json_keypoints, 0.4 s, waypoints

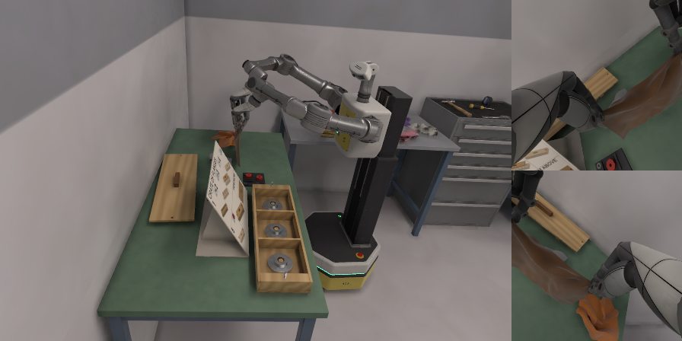R 702 -108 233, 0 -1 -100, 99 10 0, 0, tips 17 42 135, 18 56 136, 7 49 68, -11 47 60. L 701 87 233, 0 0 -100, -99 10 0, 0, tips 18 -44 133, 18 -57 134, 7 -48 68, -11 -47 60. Base. Camera 814 1566 866, -12 -85 -51, -99 10 7
{"right": {"points": [702.5, -106.9, 353.0, 692.3, -108.7, 233.0, 712.2, -106.6, 232.9], "thumb": [17.0, 41.7, 135.3], "index": [18.3, 56.0, 135.8], "middle": [6.9, 48.6, 67.7], "ring": [-10.7, 46.9, 60.1]}, "left": {"points": [701.6, 86.8, 353.1, 691.4, 87.9, 233.1, 711.3, 85.8, 233.1], "thumb": [17.7, -44.4, 132.7], "index": [18.1, -57.5, 133.7], "middle": [6.8, -48.3, 67.7], "ring": [-10.8, -46.9, 60.4]}, "base": [0.0, 0.0, 0.000]}

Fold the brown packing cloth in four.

{"right": {"points": [703.4, -107.1, 352.9, 693.8, -108.8, 232.9, 713.8, -106.8, 232.9], "thumb": [21.0, 73.7, 121.3], "index": [23.6, 25.3, 120.1], "middle": [7.0, 47.8, 68.4], "ring": [-10.7, 47.0, 60.2]}, "left": {"points": [702.9, 87.1, 353.2, 693.3, 88.1, 233.2, 713.2, 86.0, 233.3], "thumb": [19.7, -68.4, 121.7], "index": [22.0, -36.2, 123.5], "ring": [-10.8, -47.0, 60.4]}}
